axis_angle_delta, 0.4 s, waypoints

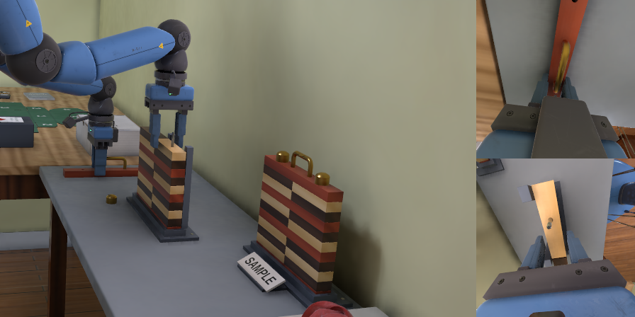R 528 -39 190, 0 -1 -100, -100 0 0, 44. L 468 373 18, 0 0 -100, 1 -100 0, 30. Base. Camera 85 -1489 520, 38 90 -23, 93 -37 9

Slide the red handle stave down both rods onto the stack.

right position: 0.0 0.0 0.6; rotation: 0.20 -0.98 -0.03 0.5
left position: 0.0 0.0 1.4; gripper: 0.0
base: 0.1 0.0 0.0
